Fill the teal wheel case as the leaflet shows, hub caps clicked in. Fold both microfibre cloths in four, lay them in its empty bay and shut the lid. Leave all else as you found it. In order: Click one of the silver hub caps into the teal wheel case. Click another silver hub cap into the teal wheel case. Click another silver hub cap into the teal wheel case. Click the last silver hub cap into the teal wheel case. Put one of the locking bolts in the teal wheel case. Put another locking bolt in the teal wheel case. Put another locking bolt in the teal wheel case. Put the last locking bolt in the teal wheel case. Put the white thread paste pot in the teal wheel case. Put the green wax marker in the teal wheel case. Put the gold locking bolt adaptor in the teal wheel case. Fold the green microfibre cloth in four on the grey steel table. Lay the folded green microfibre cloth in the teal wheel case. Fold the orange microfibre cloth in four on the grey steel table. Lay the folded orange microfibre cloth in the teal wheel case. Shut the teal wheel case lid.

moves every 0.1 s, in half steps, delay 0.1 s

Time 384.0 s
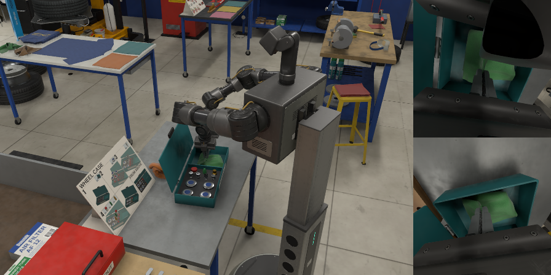C533 R499814708497599483598500481003e552711726 L496814690503598517598500481004e472711631

hold
hold
R498500501
hold
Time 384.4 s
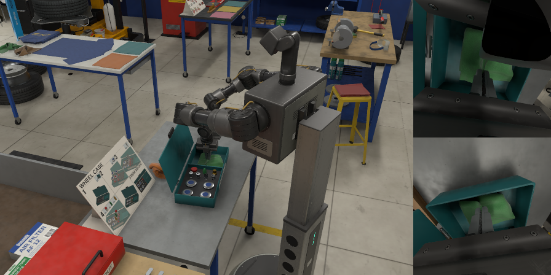C533 R501816707497599483598500481003e553712727 L497816690503598517598500481004e473713631

hold
hold
R488482503 L487482502
R475464505498500501500 L472464505499500498500
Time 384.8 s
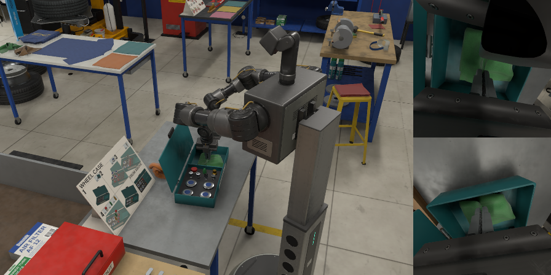C533 R501815707497599483598500481003e553712727 L497815690503598517598500481004e473713631

R466454507 L465454505
R465456505 L465456505
R465454505e471466483 L467456505
R468456507 L468456507
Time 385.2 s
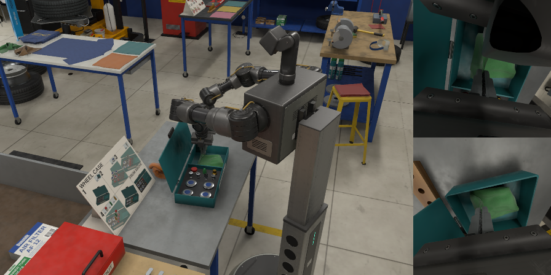C533 R494807709497598482598500481003e550707725 L490806691504598517598499481004e470707630

R479460505 L476462504
R488466503 L485466503
R491468501 L491470501e493472500
R491468501 L493468500
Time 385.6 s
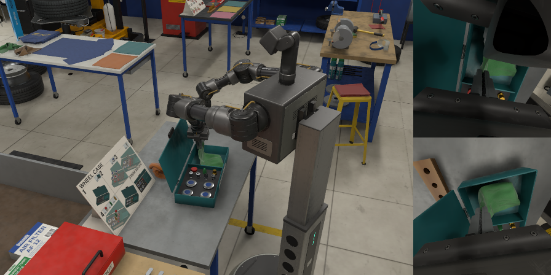C533 R490799710496598483598500481003e547701723 L486799692504598517598500481004e467701629

R491468501 L493468500
R491468501 L491468501
R491468501 L493470500
R494472502 L493472500
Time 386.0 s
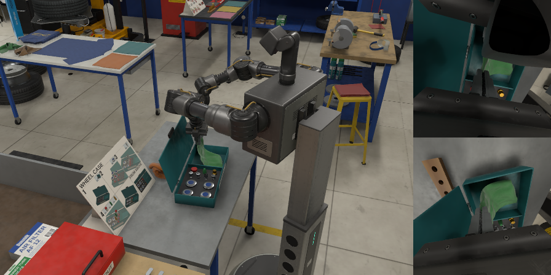C533 R488793710496598483598500481003e546697724 L484793692504598517598500481004e465695629

R496480501 L496480501
hold
hold
hold
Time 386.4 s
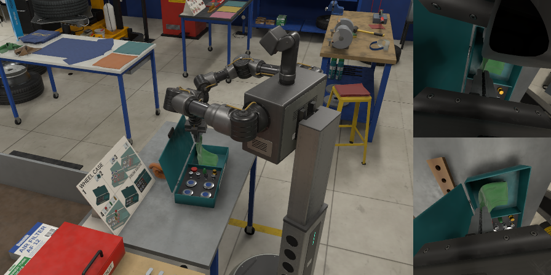C533 R487789710496598483598500481003e545694724 L483789692504598517598499481004e464693628

hold
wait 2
R501512502502500499500 L500514500
R501526502 L500526500
R500534500 L500534500
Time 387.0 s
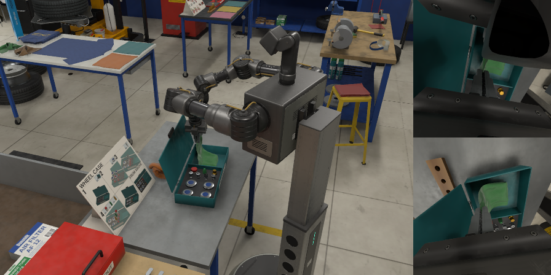C533 R487791710497598483598500481003e545695723 L483791693504598517598499481004e465693628

R498532501 L500532500
R500530500 L502530499501500502500
R502530499 L502530499
R502530499 L502530499
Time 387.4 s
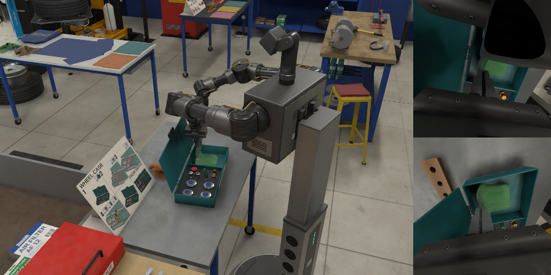C533 R487797710497599483598500481003e544700721 L483797693503598517598500481004e466698629

R503530501 L502530499
R503528501 L503530498
R507528500 L506528498e510514508
R509526499 L508526497
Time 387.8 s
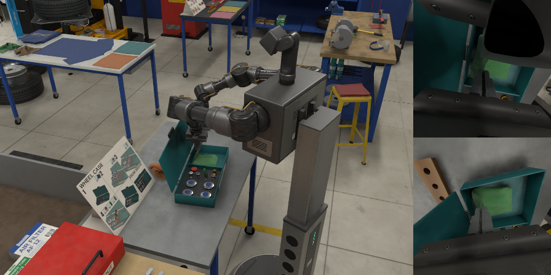C533 R487804710497599483598500481003e544704719 L484804692503598517598500481004e467703629

R512524499 L511524498
R518524498 L517524496
R524524496 L525524495
R528522495 L530524494
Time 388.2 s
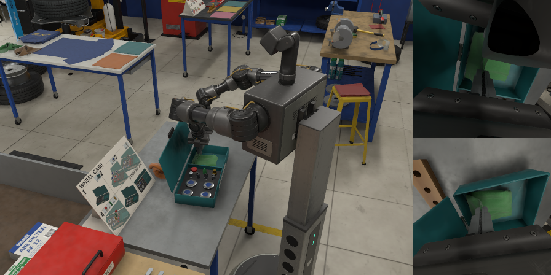C533 R490809710497599483598500481003e545708720 L487809692503598517598500481004e469706630

R530524494 L530524494
R530524494 L530524494
R530524494e517508515 L530524494
R530522494 L529524492
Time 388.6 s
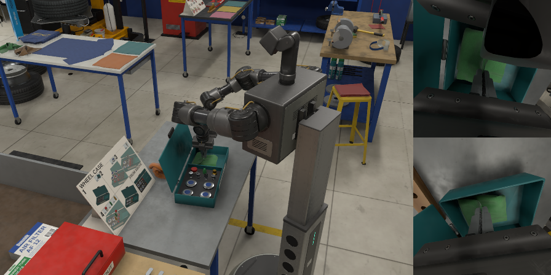C533 R496814708497599483598500481003e549711723 L493814691503598517598500481004e472711631

R528522495 L527524494
R527524496 L525524495
R522524497 L523524494
R521524495 L521524495
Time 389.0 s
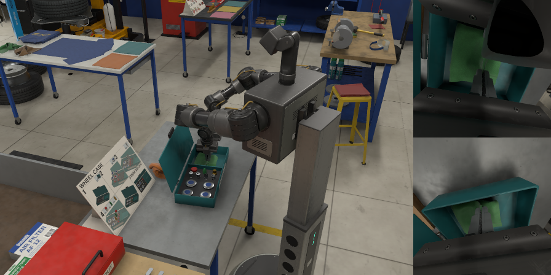C533 R501818707497599483598500481003e553713726 L498818690503598517598500481004e474715632

R519522496 L518522495
R513514498 L512514497
hold
hold
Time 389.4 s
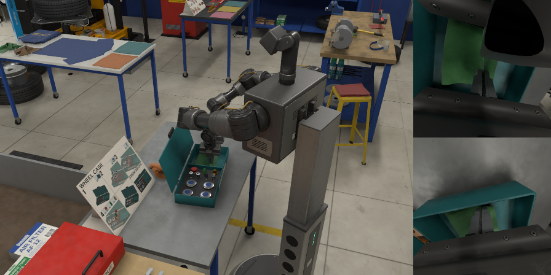C533 R505823707497599483598500481003e555716727 L501823689503598517598500481004e477718632

hold
R501502497 L501502497
R503504493500500500510 L503506493497498499510
R504504492500500500506 L504506492497498499505
R505502497500500500513 L507502495500500500512
R506502498 L508500497
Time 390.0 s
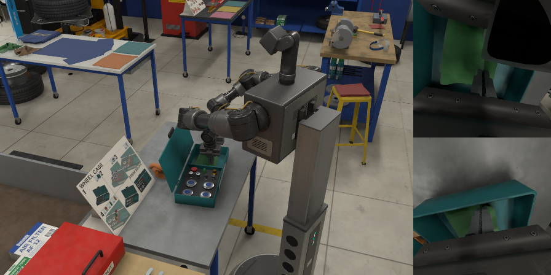C533 R505823706497599483598500481006e555717727 L502823688503599516598500482008e477719632

R508500497500500500516 L508500497500500500517
R509500496 L509500499
R511500498500500500506 L511500498500500500506
R511500498 L511500498
